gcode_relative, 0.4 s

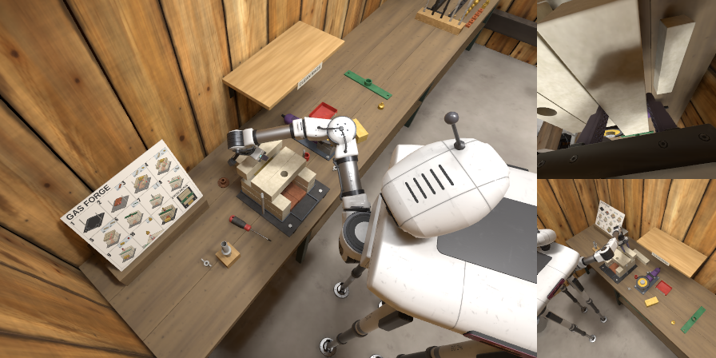R 691 -310 189, -18 -47 -86, 94 -35 0, 56. Base. Camera 370 415 1252, 19 -50 -85, -94 -34 -1

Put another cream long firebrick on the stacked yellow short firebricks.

G91 G1 X0.3 Y2.0 Z-5.4 A0.1 B0.0 C0.5 S42.7
